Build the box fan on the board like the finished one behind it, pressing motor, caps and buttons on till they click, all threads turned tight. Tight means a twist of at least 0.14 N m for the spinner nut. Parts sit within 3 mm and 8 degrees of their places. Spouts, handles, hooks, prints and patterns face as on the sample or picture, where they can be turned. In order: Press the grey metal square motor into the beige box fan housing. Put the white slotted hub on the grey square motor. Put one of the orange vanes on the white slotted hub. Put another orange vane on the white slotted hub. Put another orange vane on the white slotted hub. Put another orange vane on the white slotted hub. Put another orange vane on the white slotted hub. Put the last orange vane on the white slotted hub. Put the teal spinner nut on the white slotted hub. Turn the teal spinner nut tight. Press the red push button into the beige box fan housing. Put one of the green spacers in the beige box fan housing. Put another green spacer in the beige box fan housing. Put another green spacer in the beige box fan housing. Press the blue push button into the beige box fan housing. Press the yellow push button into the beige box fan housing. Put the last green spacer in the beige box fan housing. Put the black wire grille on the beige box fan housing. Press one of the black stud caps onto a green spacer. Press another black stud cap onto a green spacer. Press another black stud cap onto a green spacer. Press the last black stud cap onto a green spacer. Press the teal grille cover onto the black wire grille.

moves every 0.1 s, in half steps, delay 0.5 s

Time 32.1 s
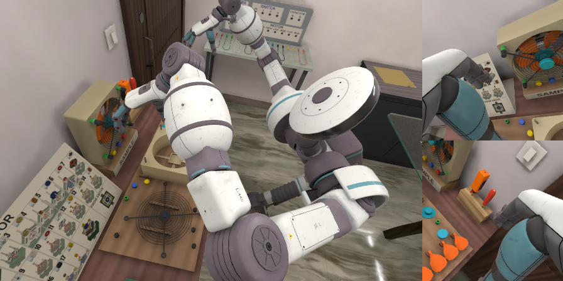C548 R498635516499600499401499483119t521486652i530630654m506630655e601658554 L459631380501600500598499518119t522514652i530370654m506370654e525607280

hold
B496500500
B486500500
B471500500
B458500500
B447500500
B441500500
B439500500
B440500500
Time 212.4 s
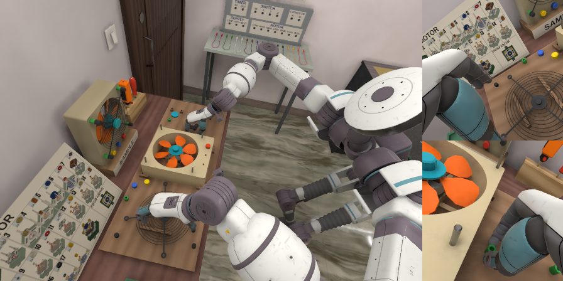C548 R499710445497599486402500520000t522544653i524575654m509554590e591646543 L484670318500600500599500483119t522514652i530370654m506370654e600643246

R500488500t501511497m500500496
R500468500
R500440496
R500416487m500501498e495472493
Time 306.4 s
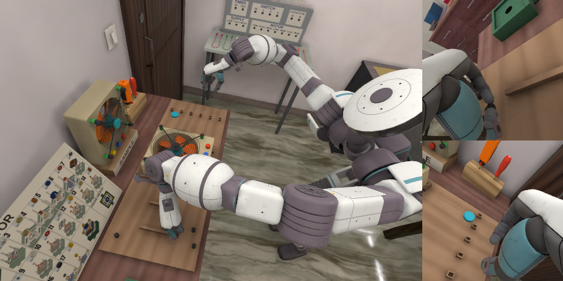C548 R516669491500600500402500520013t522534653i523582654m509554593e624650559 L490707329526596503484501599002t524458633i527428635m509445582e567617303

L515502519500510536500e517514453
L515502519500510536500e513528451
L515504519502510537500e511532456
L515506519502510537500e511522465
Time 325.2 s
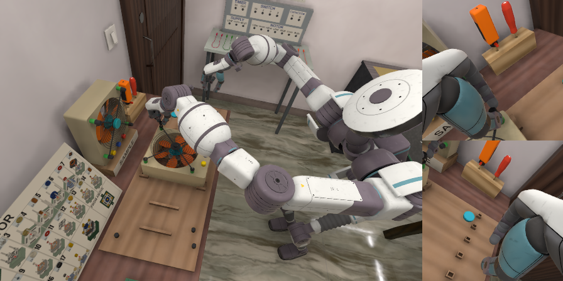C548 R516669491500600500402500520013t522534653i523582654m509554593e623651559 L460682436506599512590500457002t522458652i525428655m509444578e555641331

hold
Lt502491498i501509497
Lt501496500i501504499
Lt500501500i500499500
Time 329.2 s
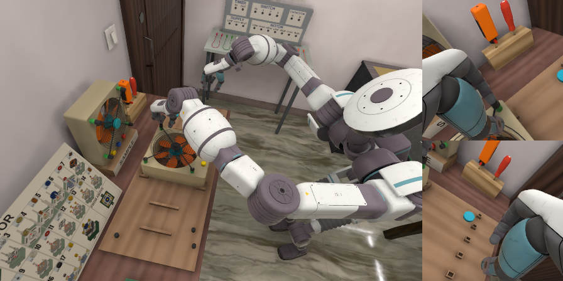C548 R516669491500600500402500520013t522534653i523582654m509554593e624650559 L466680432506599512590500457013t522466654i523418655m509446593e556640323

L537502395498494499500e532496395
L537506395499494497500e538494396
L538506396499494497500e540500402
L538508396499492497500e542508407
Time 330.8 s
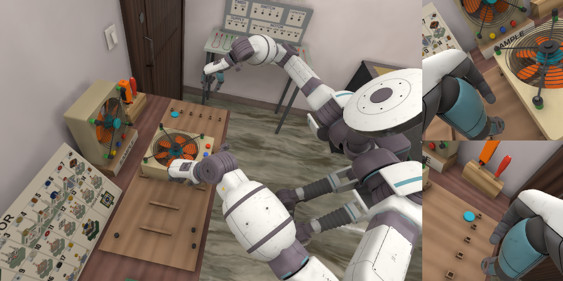C548 R516669491500600500402500520013t522534653i523582654m509554593e624650559 L493684358503599514597501475014t522466654i523417655m509446593e588641256

L520564443
L512558468498498499500
L504546488498498499500
L500524500
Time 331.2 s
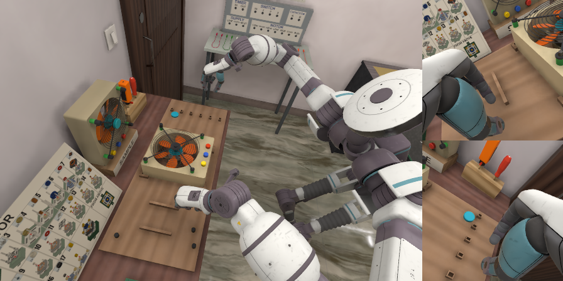C548 R516669491500600500402500520013t522534653i523582654m509554593e624650559 L501692337502599514598501480014t522466654i523417655m509446593e604646242

hold
hold
L500508500
L500518500
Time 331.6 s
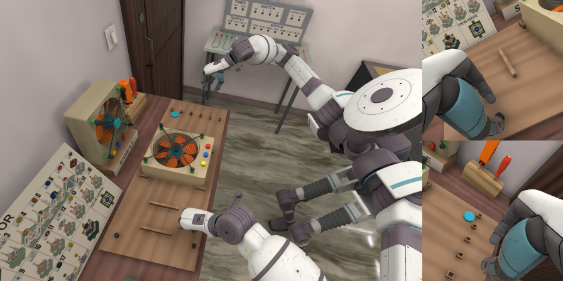C548 R516669490500600500402500520013t522534653i523582654m509554593e624650559 L504705326502599514598500482014t522467654i523417655m509446593e614652235

L500522500
L500518500
L500510500
hold
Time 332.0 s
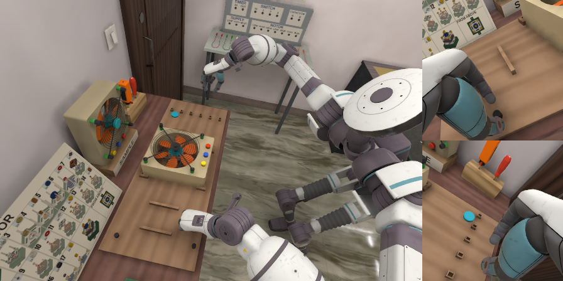C548 R516669491500600500402500520013t522534653i523582654m509554593e624650559 L504706326503599514598500483014t522467654i523417655m509446593e614653235

hold
Lt500495500i500503500
Lt500494500i501505500
Lt500494500
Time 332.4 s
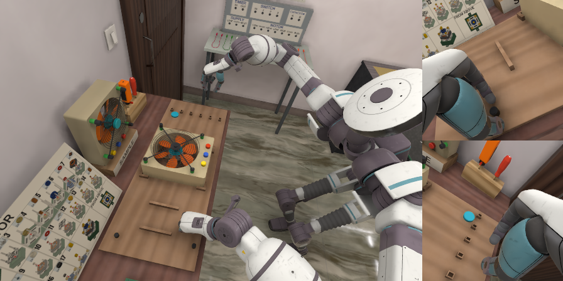C548 R516669491500600500402500520013t522534653i523582654m509554593e624650559 L504711326503599514598500483014t522467654i523417655m509446593e614655235

Lt500494500i501505500
Lt500495499i500505500
Lt500495499i500505500
Lt500499500i500501500
Lt500495499i501505499m500500498
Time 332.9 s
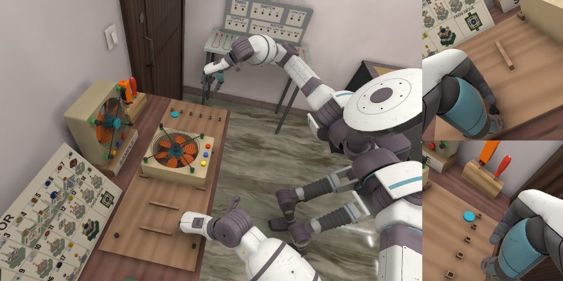C548 R516669491500600500402500520013t522534653i523582654m509554593e624650559 L504711326503599514598500483008t522462654i524421655m509446593e614655235

Lt500491497i501509497m500501496
Lt501488496i502511496
Lm500500496
Lt501488497i502511497m500500496
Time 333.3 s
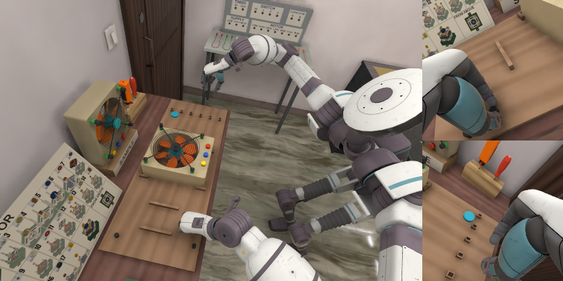C548 R516669491500600500402500520013t522534653i523582654m509554593e624650559 L504711326503599514598500483002t522458653i524425655m509446593e614655235

Lm500500496
Lm500500496
Lm500500496
L500490500
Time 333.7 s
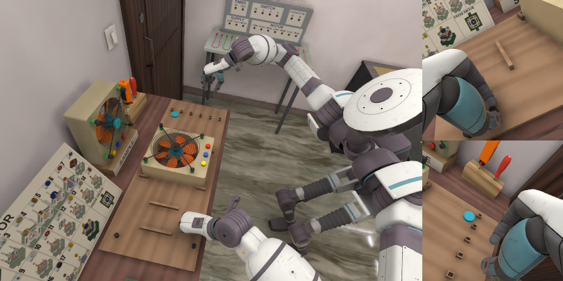C548 R516669491500600500402500520013t522534653i523582654m509554593e624650559 L504711326503599514598500483000t521456653i524426655m509447590e614655235

L499470502m500500496e500482500
L499446511e494474504
L501424525e487464509
L504418547t502489497m500498498e477462515
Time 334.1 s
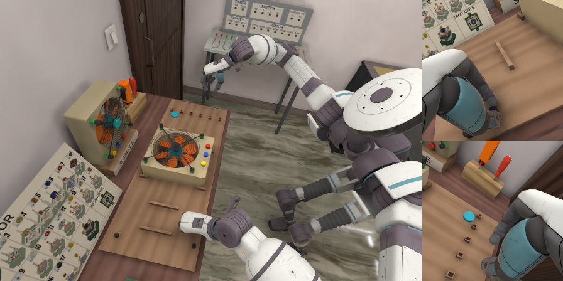C548 R516669491500600500402500520013t522534653i523582654m509554593e624650559 L504711326503599514598500483000t521456653i524426655m509446584e614655235

L504422564e462462528
L504436578e454468533
L503444589e449468539
L505456594e443470547
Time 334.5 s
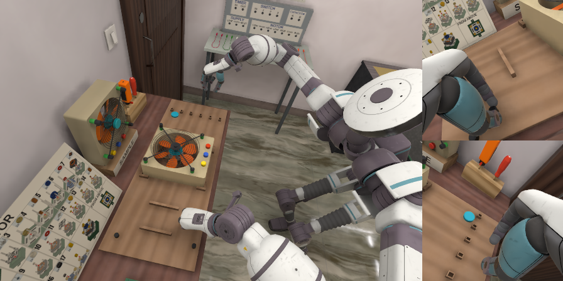C548 R516669490500600500402500520013t522534653i523582654m509554593e624650559 L504703328503599514598500483000t521456653i524426655m509446580e613652236

L505462597e443468552
L505468598e444470555
L504468600e443470561
L505478601e445476562
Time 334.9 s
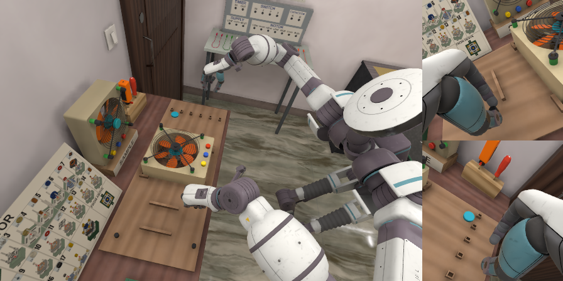C548 R516669491500600500402500520013t522534653i523582654m509554593e624650559 L505687342503599514598500483001t522456653i524426655m509444579e606644241

L505478603e445478566
L506486604e446482569
L506490604e448482573
L504488605e450482578
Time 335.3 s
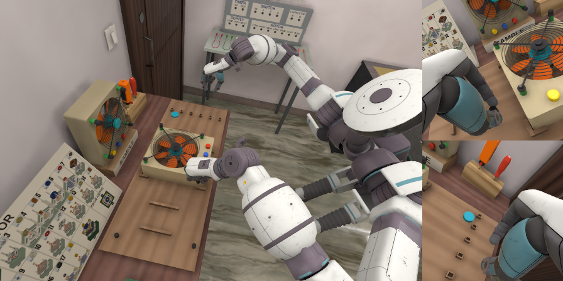C548 R516669491500600500402500520013t522534653i523582654m509554593e623650559 L506679363503599513598499483001t522456653i524426655m509444579e594637252

L505492603e454482580
L506500604502500501500e456484583
L504502605
L505510597
